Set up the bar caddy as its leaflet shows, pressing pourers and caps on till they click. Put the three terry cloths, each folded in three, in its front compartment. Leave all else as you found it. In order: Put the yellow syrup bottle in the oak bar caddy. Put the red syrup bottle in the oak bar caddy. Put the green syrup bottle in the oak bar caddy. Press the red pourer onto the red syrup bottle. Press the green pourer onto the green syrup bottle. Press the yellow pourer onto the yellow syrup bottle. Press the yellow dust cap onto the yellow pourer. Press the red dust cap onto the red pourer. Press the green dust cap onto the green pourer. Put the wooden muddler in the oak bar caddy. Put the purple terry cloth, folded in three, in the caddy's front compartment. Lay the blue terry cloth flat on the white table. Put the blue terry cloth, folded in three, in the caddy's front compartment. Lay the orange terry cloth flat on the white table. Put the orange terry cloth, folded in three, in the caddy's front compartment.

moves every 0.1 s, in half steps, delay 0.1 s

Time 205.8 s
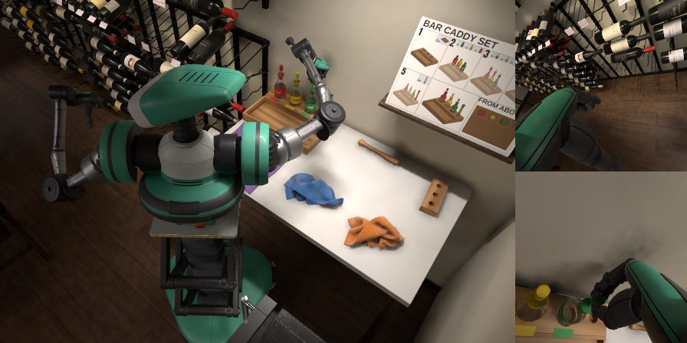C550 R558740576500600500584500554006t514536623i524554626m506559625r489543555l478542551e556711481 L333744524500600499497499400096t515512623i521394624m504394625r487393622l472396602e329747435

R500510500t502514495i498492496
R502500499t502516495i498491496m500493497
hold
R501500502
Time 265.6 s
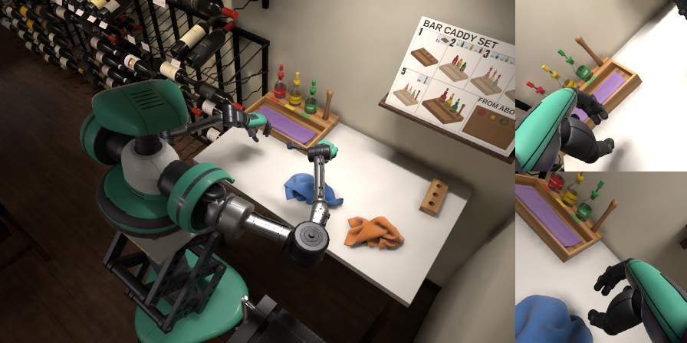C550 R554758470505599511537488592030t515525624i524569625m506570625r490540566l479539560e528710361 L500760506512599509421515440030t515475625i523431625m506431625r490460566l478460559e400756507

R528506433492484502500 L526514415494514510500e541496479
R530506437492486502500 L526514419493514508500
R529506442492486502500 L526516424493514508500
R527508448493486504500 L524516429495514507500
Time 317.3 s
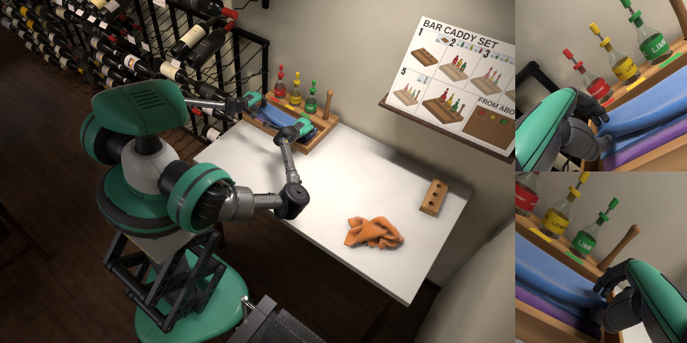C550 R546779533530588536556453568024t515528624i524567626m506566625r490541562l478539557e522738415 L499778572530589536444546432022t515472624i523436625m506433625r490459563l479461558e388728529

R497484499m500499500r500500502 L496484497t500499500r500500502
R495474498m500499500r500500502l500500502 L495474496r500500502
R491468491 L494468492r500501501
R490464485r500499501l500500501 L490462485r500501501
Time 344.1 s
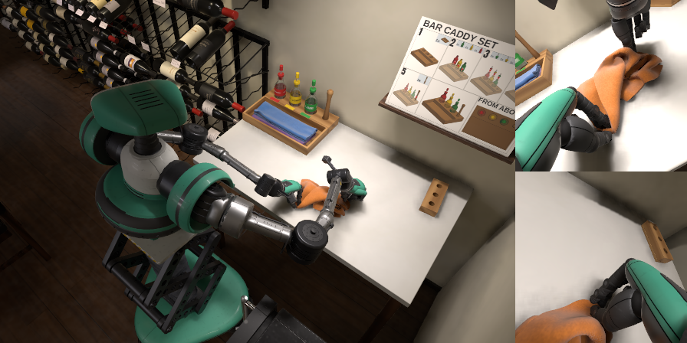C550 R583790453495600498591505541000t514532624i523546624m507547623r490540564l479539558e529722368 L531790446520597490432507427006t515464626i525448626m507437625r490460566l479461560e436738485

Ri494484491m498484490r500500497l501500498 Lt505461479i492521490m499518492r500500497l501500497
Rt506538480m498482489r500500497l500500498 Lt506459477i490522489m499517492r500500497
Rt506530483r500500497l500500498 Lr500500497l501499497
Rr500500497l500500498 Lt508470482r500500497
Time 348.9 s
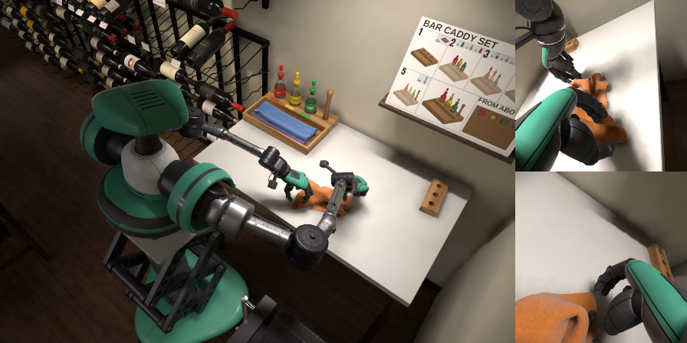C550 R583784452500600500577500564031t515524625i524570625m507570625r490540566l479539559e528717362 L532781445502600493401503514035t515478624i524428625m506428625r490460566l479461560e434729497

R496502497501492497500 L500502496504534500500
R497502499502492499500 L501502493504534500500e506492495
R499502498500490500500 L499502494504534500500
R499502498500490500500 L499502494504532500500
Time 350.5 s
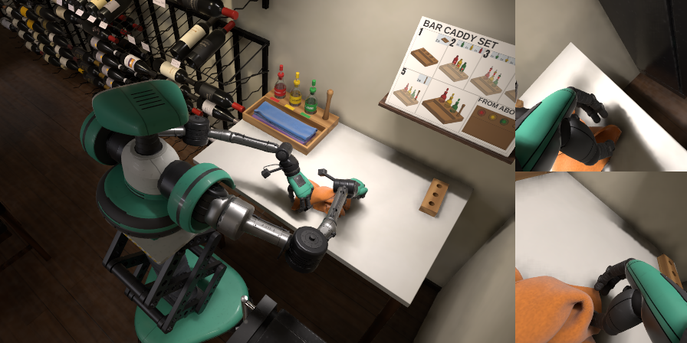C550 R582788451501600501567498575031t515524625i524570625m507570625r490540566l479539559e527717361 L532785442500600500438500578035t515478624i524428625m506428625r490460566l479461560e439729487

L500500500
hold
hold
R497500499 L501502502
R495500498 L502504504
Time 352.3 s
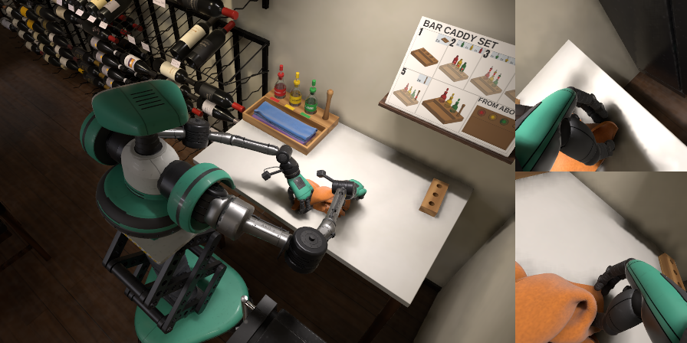C550 R581789451501600501567498575031t515524624i524570625m507570625r490540566l479539559e527717360 L532790443500600500438500578035t515478624i524428625m506428625r490460566l479461560e439731485

Rt501500500 L500506500
R500506500 L501508502
Rt501502500i500499500m500498500 L501508502
Rt501508499i500496500m499495499r500501498l500500498
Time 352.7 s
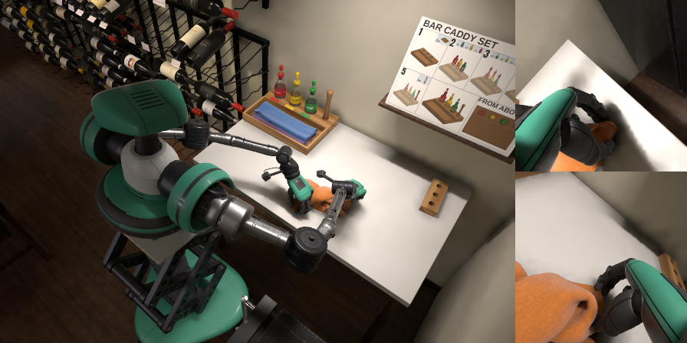C550 R581789451501600501567498575031t515524624i524570625m507569625r490540566l479539559e527717360 L532790443500600500438500578035t515478624i524428625m506428625r490460566l479461560e440731485

Rt501511498i499495499m499494498r500500497
R501506502t501507499m500496499r500500497l501500497
Rt500502500i500498500r500500497
Rt500498501i501500501m500500501r500500497l501501498
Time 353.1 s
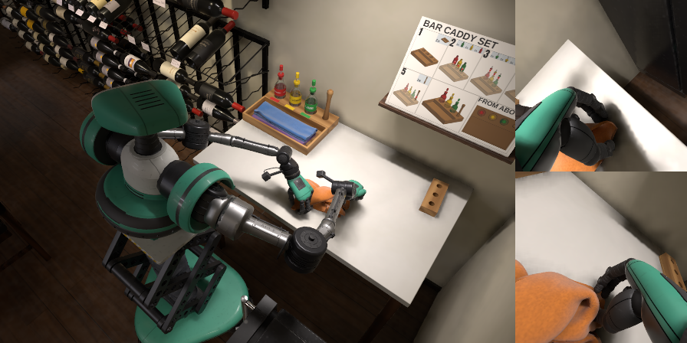C550 R581790451501600501567498575017t515532623i523565624m506564624r490540563l479539557e527717360 L532790443500600500438500578035t515478624i524428625m506428625r490460566l479461560e440731484

Rt500497501l500501498 Lt501500500
Rt501507498i500495499m500496499r499501499 Lt501496500i500505500m500505500
R502506499t502520493i498488497m500489496r499501499 L501506502
R502508499t504532485i497482493m499483492r500501498l500501499 Lt500496500m500505500
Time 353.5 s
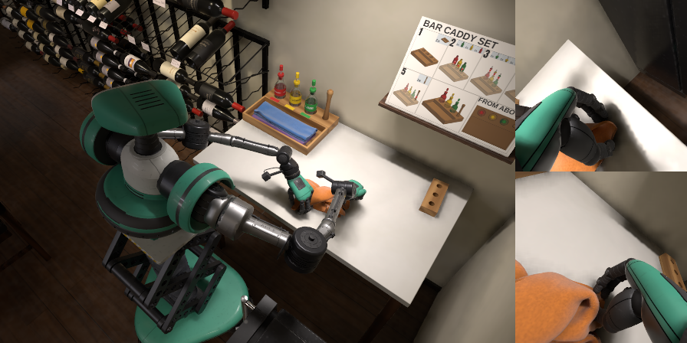C550 R581790451501600501567498575012t515535622i523562624m506562624r490541560l479540555e527717360 L532790443500600500438500578032t515477624i524429626m506430625r490460566l479461560e440731484

Rt504527486i498485494m499485493l500501498 Lt500496500i499506500m500505500
Rt503523488i499487495m499488495r500501497 Li499506500m500505500
R500504500t503523488i498486495l500501498 Lt500496500i500506500m500505500
R501506502t503524487i498485494m500488495 Lt500496500i500507499m500505500
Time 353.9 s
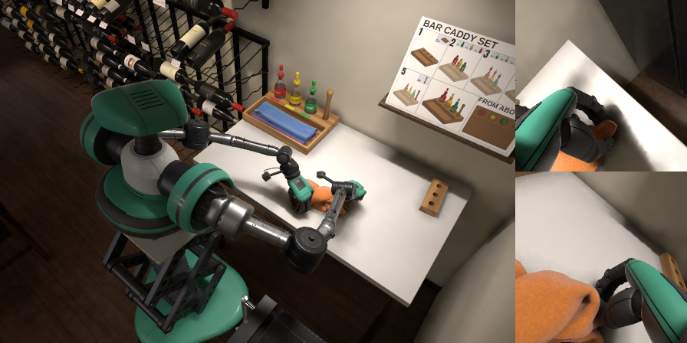C550 R581790451501600502567498575000t517544620i523557623m505554622r490542558l479541553e527718361 L533790443500600500438500578023t515473624i524433626m506437625r490460566l479461560e440731484

R500508500t503525487i497484494m500488495r500501499 Lt500496500i500507499m500505500
R500508500t503526486m499487494r500501499l500500499 Lt500496500i500507499m500505500
Rt503527485i496483493m498486493 Lt500496500i500505500m500505500
Lt500496500i500504500m500505500
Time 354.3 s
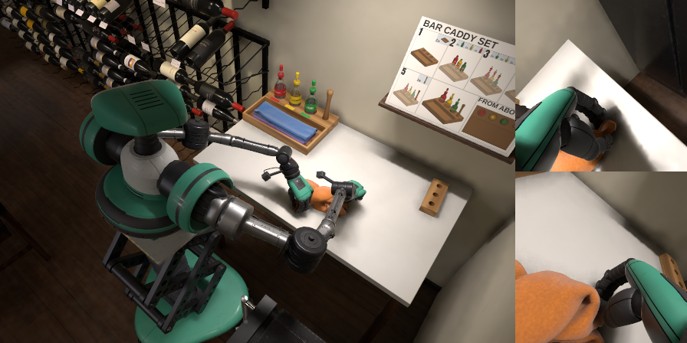C550 R581790451502600502567497575000t516544620i523557624m504552622r490543556l478542551e527718361 L532790443500600500438500578012t515469624i524441625m506443625r490460566l479461560e440731484

Ri498482492 Lt500496500i500504500m500505500
Lt500495500i500505500m500505500
Rt504528485 Lt500494500i500505500m500506500
Rm502489494 Lt500493500i500505500m500506500
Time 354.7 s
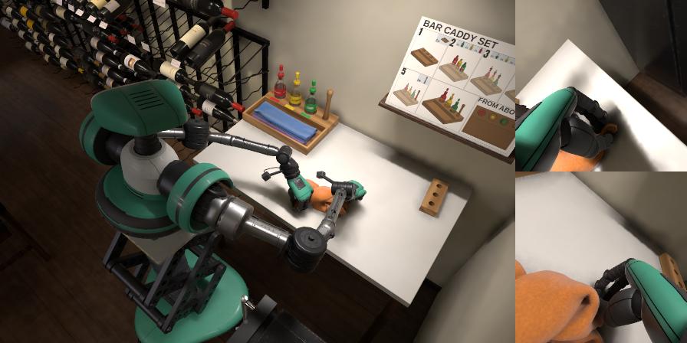C550 R581790451502600502567497575000t518545621i525556624m503550622r490543556l478542551e527718361 L532790443500600500438500578006t515468625i524446625m507448626r490460566l479461560e440731484

Rt502528484 Lt500491499i499505499
Rt502528484m502488494 L500508500t500493498m499503498
Ri495481492m501488493 Lt501478493i498507497m498510495r500500499l500499499
L501506502t503464484i496513494m497517490r500500497l500500498
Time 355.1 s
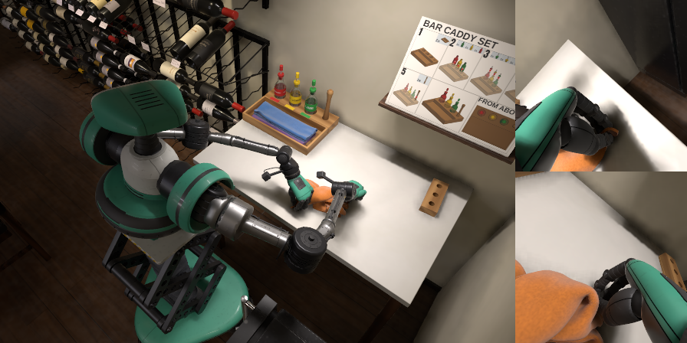C550 R581790451502600502567497575000t518545621i525556624m504550622r490543556l478542551e527718360 L532790443500600500438500578002t515468626i524451625m506450626r490460566l479461560e440731484

Rt502529484m501488493 Lt506454476i494518491m497522486l501500497
Rt501530483i490484494m499488493 L500506500t505456476r500500497l501500497
Li493517491r500500497
Rt501530482i492482492m499487492 Lm497518488r500500497l501500498
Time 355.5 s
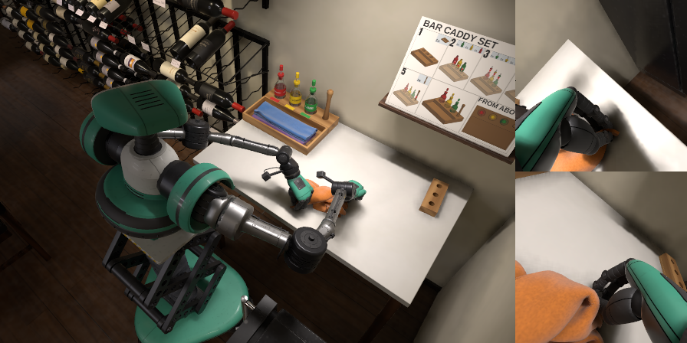C550 R581790451501600502566497575000t519545621i525555625m506549622r490543556l478542551e527718361 L532790443500600500438500578000t516465625i524452625m506454625r490460563l479461556e440731484

Rt502530482i496479490 Lr500500497l500500498
R504510498 L501508502l500500498
Lr500499497l500500498
R500508500 Ll500499498
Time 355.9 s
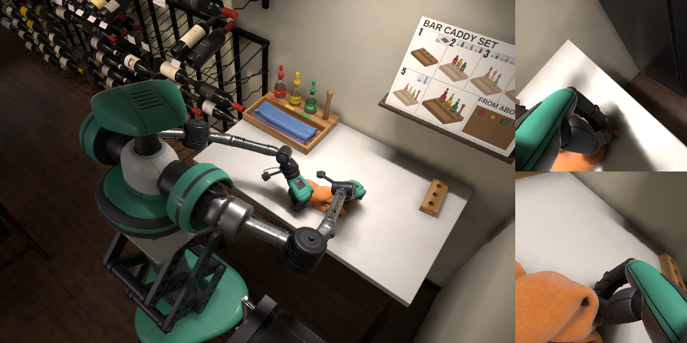C550 R581790451502600502567497575000t519545622i524556626m506548622r490543556l478542551e527718361 L532790443500600500438500578000t516465625i524452625m506454625r490460559l479461554e440731485

Lr500499498
Lr500499498l500499499
Ll500499499
Lr499499499l500499499
Lr499498499l500499499
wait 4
L501506502
R500500500 L502498504500496500500
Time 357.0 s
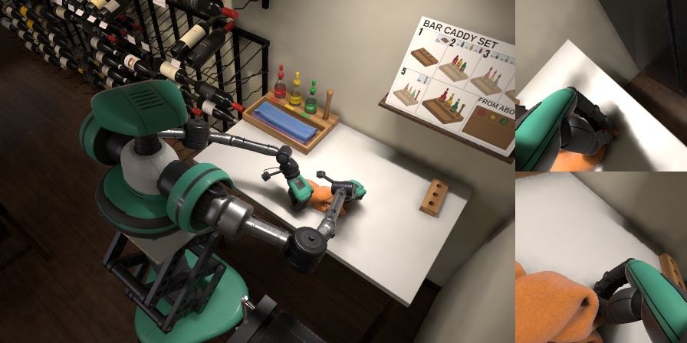C550 R581790451502600502567498575000t519545622i524556626m506548622r490543556l478542551e527718361 L532790443500600500438500578000t516465625i524452625m506454625r490457556l478459551e440731485

R502492499 L502490504500494500500e498490514
R503482501 L501482506500492500500e497482520
R501474502 L500472504500490500500e498480522
R499470503 L498470505500488500500e498484522
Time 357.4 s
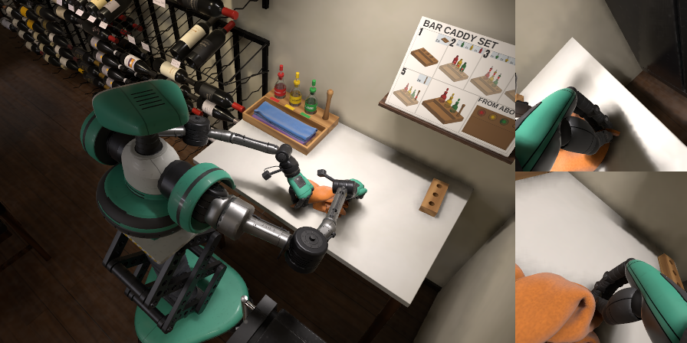C550 R581787451501600501567498575000t519545622i524556626m506548622r490543556l478542551e527717360 L533788444500600500434500575000t516465625i524452625m506454625r490457556l478459551e439729487

R498472501 L499472503498490501500e496486518
R501474502 L500474504498490501500
R503480501 L500480504500492500500
R501488502 L501488502
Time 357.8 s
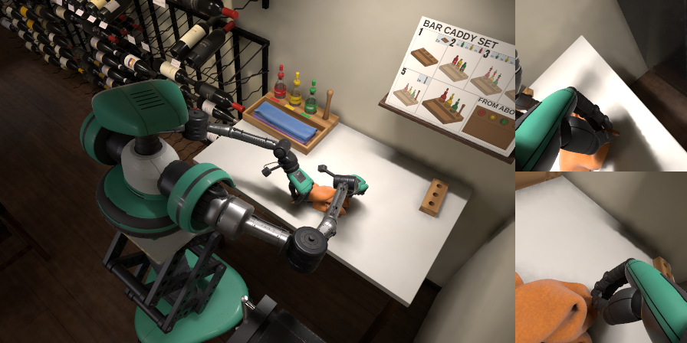C550 R581782451501600501567498575000t519545622i524556626m506548622r490543556l478542551e527715359 L532782445499600500429500570000t516465625i524452625m506454625r490457556l478459551e439726491

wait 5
R498500501
hold
hold
hold
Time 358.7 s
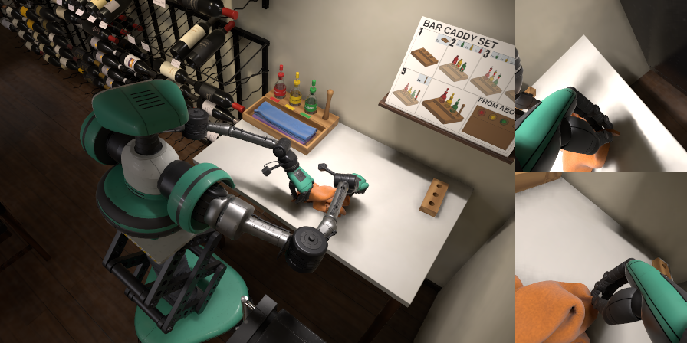C550 R581781452501600501567498575000t519545622i524556626m506548622r490543556l478542551e527715359 L533781445500600500428500569000t516465625i524452625m506454625r490457556l478459551e439725492

R501488502502500499500 L501488506499494498500
R503474501 L500474513498490496500
R504466503504500498500 L500466518497488495500
R504464503503500496500 L501464520495486496500
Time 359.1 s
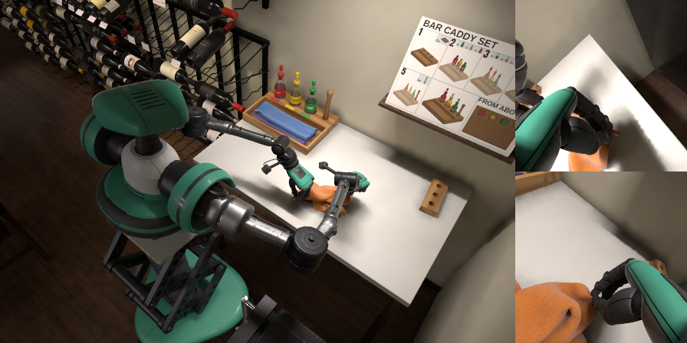C550 R582778452502600502567497574000t519545622i524556626m506548622r490543556l478542551e527715359 L533778447501600499425502566000t516465625i524452625m506454625r490457556l478459551e438725494

R504462503503500496500 L502462521495484496500
R506460503 L503460523497484495500
R505458504504500498500 L504458525496484493500
R505458504504500498500 L505458527496484493500
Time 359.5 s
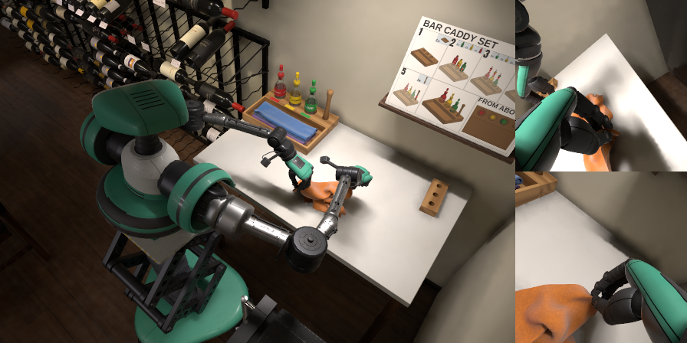C550 R583770453504600504567494574000t519545622i524556626m506548622r490543556l478542551e527713358 L534770451505600497418506557000t516465625i524452625m506454625r490457556l478459551e435722500

R505456504503500496500 L503456528495482494500e488468529
R507454505504500495500 L504454529495480494500e486454530
R507454505504498495500 L505454531496480493500e485460528
R507454505504498495500 L506454533496482493500
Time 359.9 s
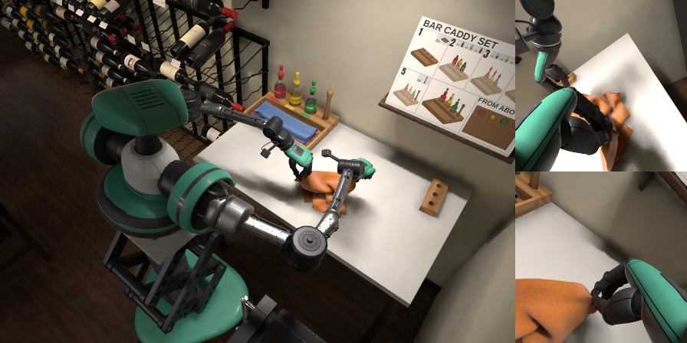C550 R584761454506600507566490574000t519545622i524556626m506548622r490543556l478542551e527711358 L535760457511599494412512545000t515465625i524452625m506453625r490457556l478459551e432716506

R508454507 L506456537496482493500
R509454509505500497500 L507454539498482492500
R507456510505498497500 L506454542498482492500
R507456510504498495500 L507456544498482492500
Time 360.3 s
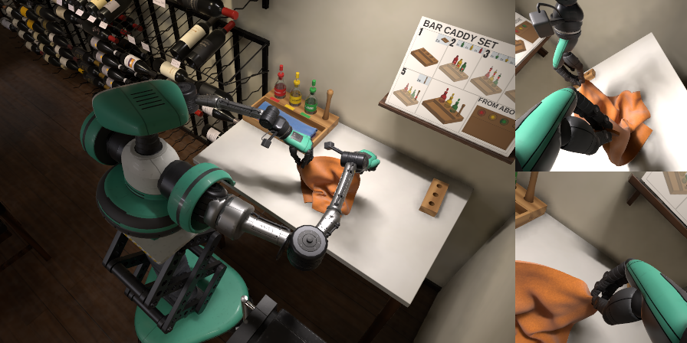C550 R586751456509599510566486574000t519545622i524556626m506548622r490543556l478542551e527710358 L537751465517598494407518533000t515464625i524452625m506453625r490457556l478459551e429711510

R508456512504498495500 L507456544498484492500
R508456512506498495500 L510458545498484492500
R508458512504498495500 L510458545498482492500
R508458512504498495500 L510456545498482492500e489476510
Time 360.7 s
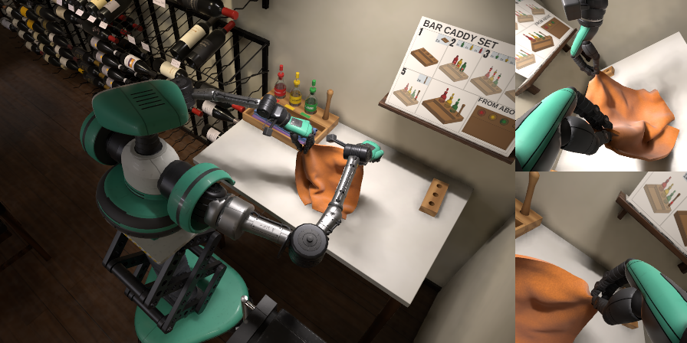C550 R588742458512598514564482575000t519545622i524556626m506548622r490543556l478542551e528710360 L539742475523597495405524521000t515464625i524452625m506453625r490457556l478459551e426708513

R509456513504498495500 L510456542499482494500
R506456512504498495500 L510456542499482494500
R508456512505498497500 L511458539499484494500
R508456512505498497500 L512458536501486493500
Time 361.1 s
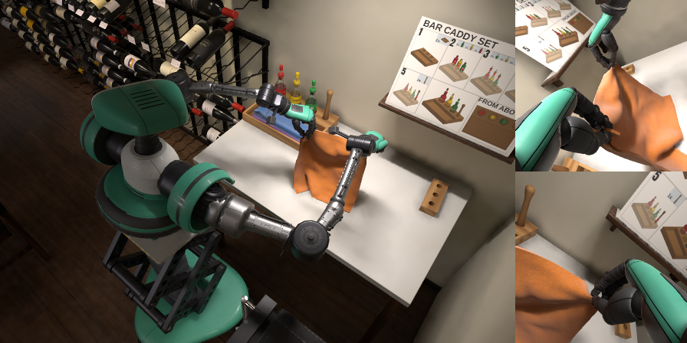C550 R590733461514597517562478575000t519545622i524556626m506548622r490543556l478542551e529710362 L541733484529596498405529508000t515464625i524452625m506453625r490457556l478459551e424703515

R508458512504498495500 L513456534501488493500
R507458510504498495500 L512458532500488496500
R505458509 L511460530500488496500
R505460509504498498500 L511460530500488496500
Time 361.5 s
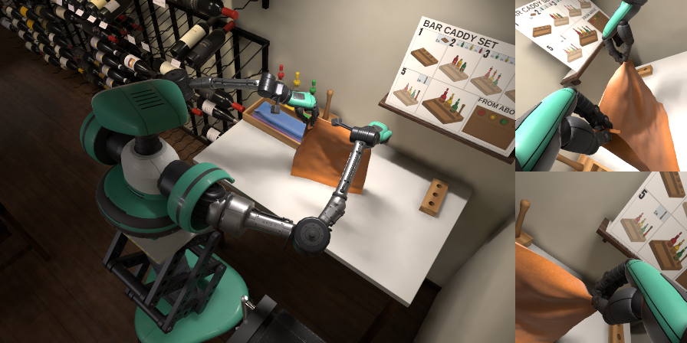C550 R592724464516597520560474575000t519545622i524556626m506548622r490543556l478542551e530710366 L544724491532595500405532499000t515464625i524452625m506453625r490457556l478459551e424700515

R505464509503498496500 L512462528500488496500
R507464510504498495500 L513466525500490496500
R506466508e505490513 L512466523502490495500
R506468508504500498500 L510468524502490495500
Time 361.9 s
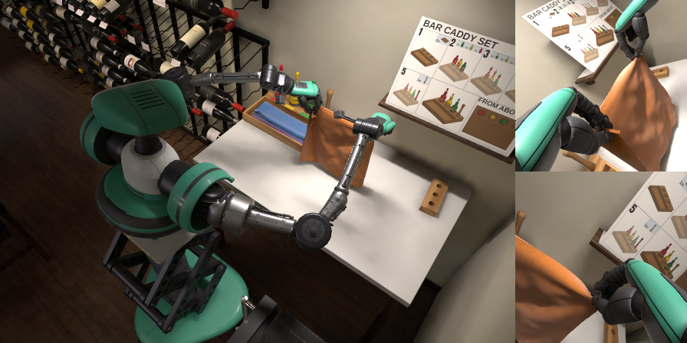C550 R594716466518596523559471575000t519545621i524556626m506548622r490543556l478542551e531710369 L547717497535594503407535492000t515464625i524452625m506453625r490457556l478459551e426697513

R504470507 L508470520501492497500
R503476505503498496500 L509476518501494497500
R502484504 L506484511501496497500
hold
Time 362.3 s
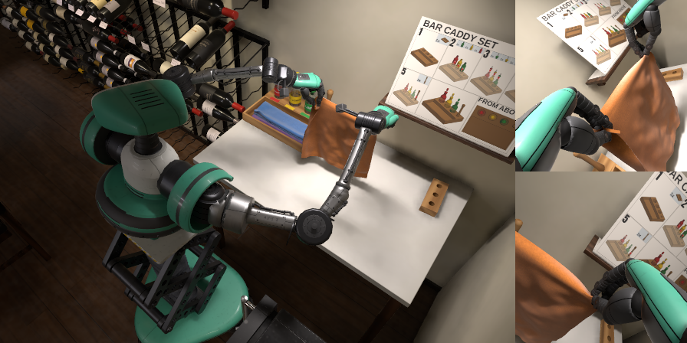C550 R595711467519595525558469575000t519545621i525556626m506548622r490543556l478542551e532708372 L549711502537593506408538487000t515464625i524452625m506453625r490457556l478459551e427694511

hold
hold
hold
hold
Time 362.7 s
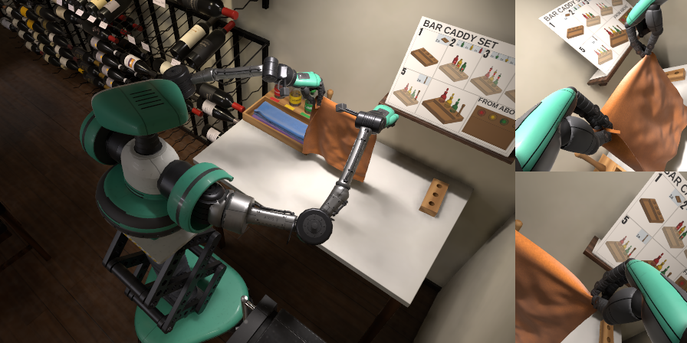C550 R594711467519595525558469575000t519545621i525556626m506548622r490543556l478542551e532708372 L549711502538593506408538487000t515464625i524452625m506453625r490457556l478459551e427694511

hold
hold
hold
hold
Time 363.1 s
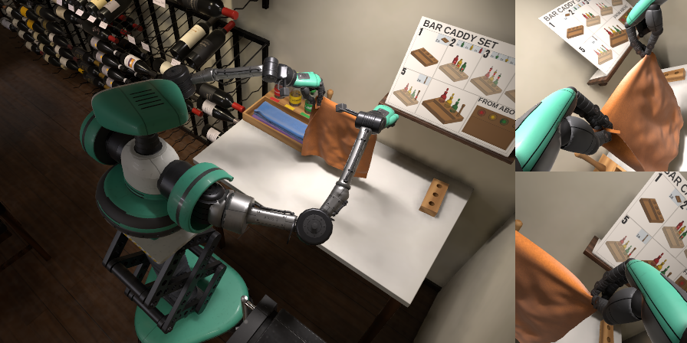C550 R595711467519595525558469575000t519545621i525556626m506548622r490543556l478542551e532708372 L549711502538593506408538487000t515464625i524452625m506453625r490457556l478459551e427694511

hold
hold
hold
hold
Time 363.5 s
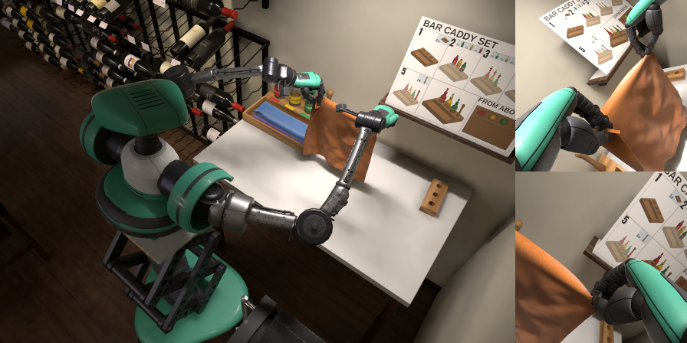C550 R595711467519595525558469575000t519545621i525556626m506548622r490543556l478542551e532708372 L549711502538593506408538487000t515464625i524452625m506453625r490457556l478459551e427694511

hold
hold
hold
hold
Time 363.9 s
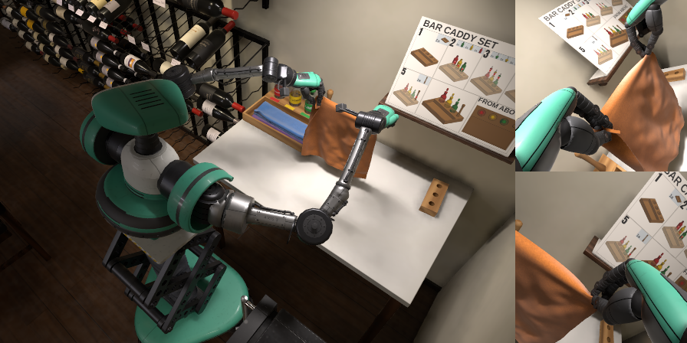C550 R595711467519595525558469575000t519545621i525556626m506548622r490543556l478542551e532708372 L549711502538593506408538487000t515464625i524452625m506453625r490457556l478459551e427694511

hold
hold
hold
hold
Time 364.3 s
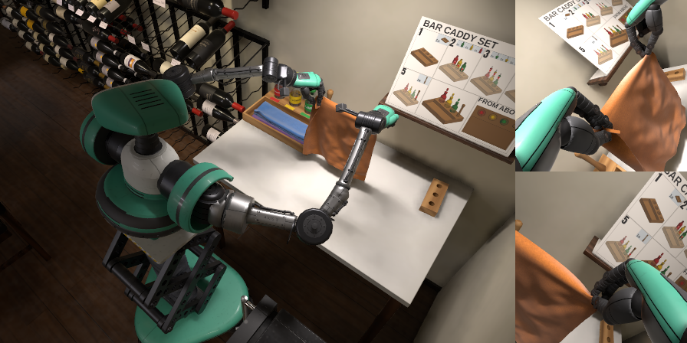C550 R595711467519595525558469575000t519545621i525556626m506548622r490543556l478542551e532708372 L549711502538593506408538487000t515464625i524452625m506453625r490457556l478459551e427694511

hold
hold
hold
hold
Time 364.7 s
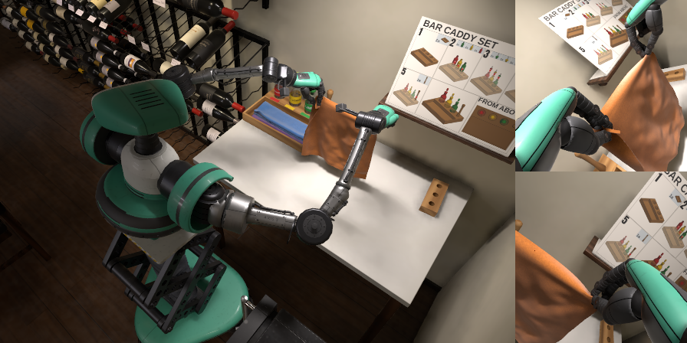C550 R595711467519595525558469575000t519545621i525556626m506548622r490543556l478542551e532708372 L549711502538593506408538487000t515464625i524452625m506453625r490457556l478459551e427694511

hold
hold
hold
hold
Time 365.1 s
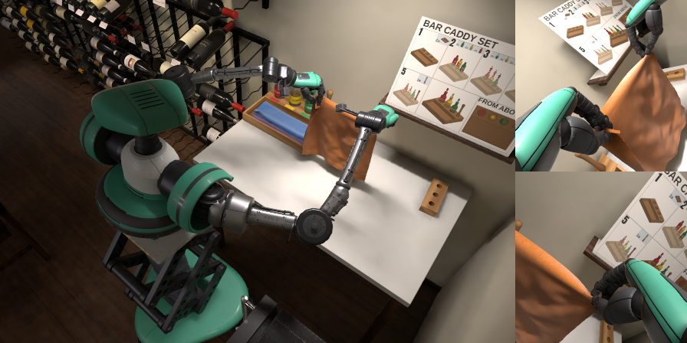C550 R595711467519595525558469575000t519545621i525556626m506548622r490543556l478542551e532708372 L549711502538593506408538487000t515464625i524452625m506453625r490457556l478459551e427694511

hold
hold
hold
hold
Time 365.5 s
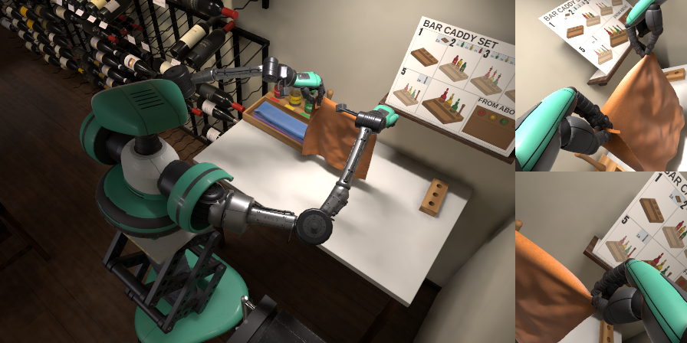C550 R595711467519595525558469575000t519545621i525556626m506548622r490543556l478542551e532708372 L549711502538593506408538487000t515464625i524452625m506453625r490457556l478459551e427694511

hold
hold
hold
R500500496 L498498496501506497500
R501500493 L497500495502514495500
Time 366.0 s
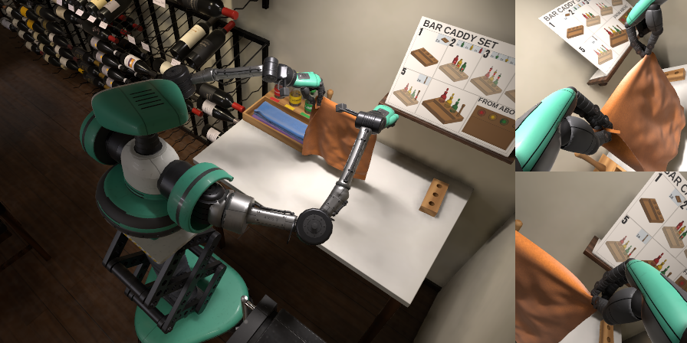C550 R595711467519595525558469575000t519545621i525556626m506548622r490543556l478542551e532708372 L549711502538593506408538487000t515464625i524452625m506453625r490457556l478459551e427694511

R501498493 L497500495503520492500e485512515
R500498491 L497500495502524490500
R499498489 L496500493502528490500
R499500489 L495500491501530488500
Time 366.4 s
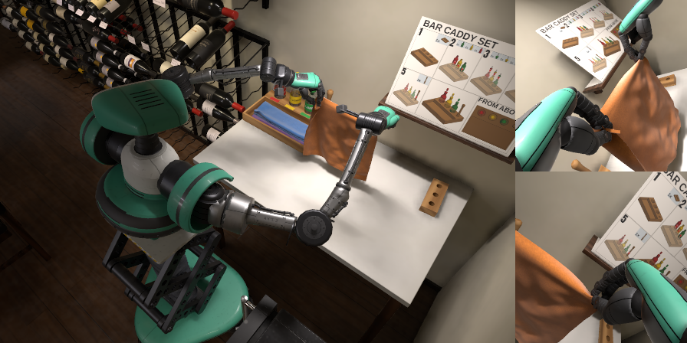C550 R595711466519595525558469575000t519545621i525556626m506548622r490543556l478542551e532708371 L549711500543590502410543499000t515464625i524452625m506453625r490457556l478459551e425697514

R499498489501500502500 L496500493502530487500
R499498489 L496502493502530487500
R501498488 L498502492502532487500
R501500488 L498500492502532487500
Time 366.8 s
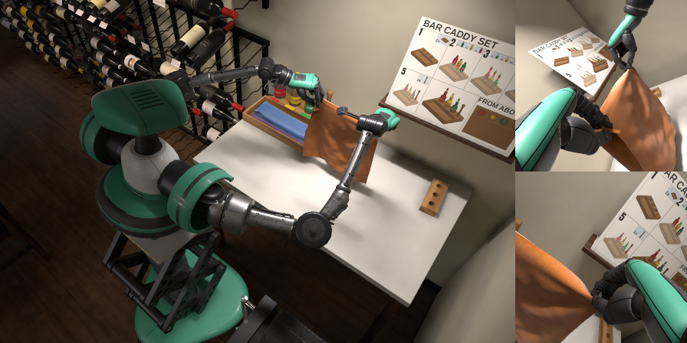C550 R595711464519595525558469575000t519545621i525556626m506548622r490543556l478542551e531708369 L549711498550587493415550519000t515464625i524452625m506453625r490457556l478459551e424703515

R499498489 L497500490502532487500
R499498489 L495502491502530487500
R500500491 L496502493502528487500
R500500491498500501500 L497500495502526487500
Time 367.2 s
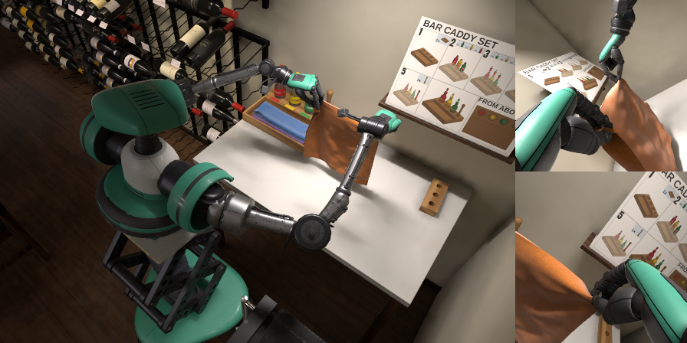C550 R595711461519595525558469575000t519545621i525556626m506548622r490543556l478542551e531707367 L548711496554582483427557538000t515463625i524452625m506454625r490457556l478459551e426710513

R501500493 L498500492502524490500e511502487
R501498493 L499500494503518492500e510490493
L500500496503510496500
L499498498
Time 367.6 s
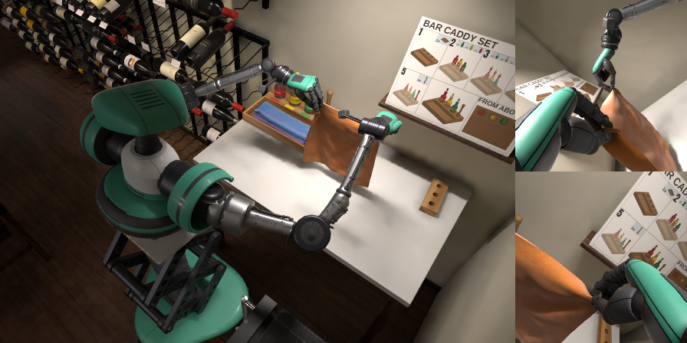C550 R595711460518595524558470575000t519545621i525556626m506548622r490543556l478542551e530707366 L548711495557578475439561550000t516463625i524451625m506454625r490457556l478459551e428711511

L498500501500502500500
hold
L500500500
hold
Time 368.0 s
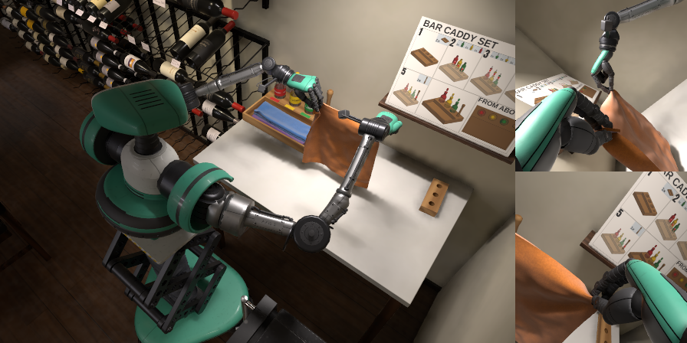C550 R595711460518595524558470575000t519545621i525556626m506548622r490543556l478542551e530707366 L548711495557578474440561552000t516463625i524451625m506454625r490457556l478459551e429710510

hold
hold
hold
hold
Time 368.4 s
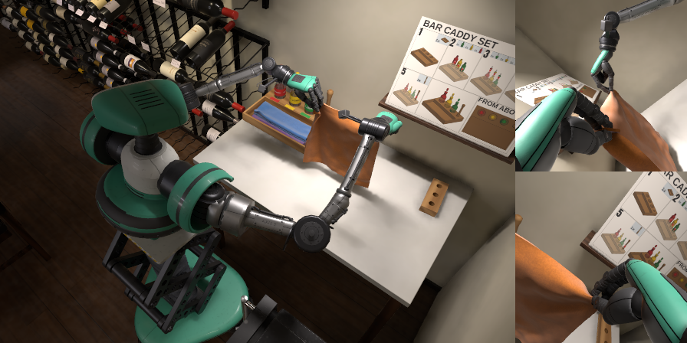C550 R595711460518595524558470575000t519545621i525556626m506548622r490543556l478542551e530707366 L548711494557578474440561552000t516463625i524451625m506454625r490457556l478459551e429710510

hold
B503500500
B510500500
B519500500
